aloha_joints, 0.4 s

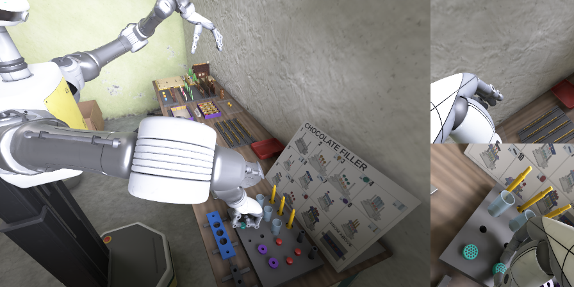R joints 91 63 -123 98 -116 39 -105, 572 -332 33, -24 -9 -97, 97 -10 -23, 5, tips 17 35 123, 18 66 123, 6 47 80, -11 43 71. L joints 80 65 -42 113 73 -97 60, 656 250 472, 0 0 -100, -100 0 0, 104, tips 9 10 133, 25 -112 135, 6 -113 135, -11 -113 131. Torso joints 744. Base. Camera 371 -698 697, 24 76 -60, 94 -33 -4
[1.388, 1.141, -0.737, 1.964, 1.276, -1.693, 1.039, 1.00, 0.009, 0.010, 0.133, 0.025, -0.112, 0.135, 0.006, -0.113, 0.135, -0.011, -0.113, 0.131, 1.584, 1.102, -2.147, 1.717, -2.027, 0.676, -1.840, 0.05, 0.017, 0.035, 0.123, 0.018, 0.066, 0.123, 0.006, 0.047, 0.080, -0.011, 0.043, 0.071, 0.744, 0.000, 0.000, 0.000]

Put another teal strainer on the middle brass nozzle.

[1.388, 1.141, -0.737, 1.963, 1.276, -1.693, 1.039, 1.00, 0.009, 0.010, 0.133, 0.025, -0.112, 0.135, 0.006, -0.113, 0.135, -0.011, -0.113, 0.131, 1.587, 1.102, -2.148, 1.717, -2.021, 0.678, -1.845, 0.00, 0.018, 0.042, 0.121, 0.020, 0.061, 0.122, 0.006, 0.047, 0.075, -0.011, 0.043, 0.066, 0.744, 0.000, 0.000, 0.000]
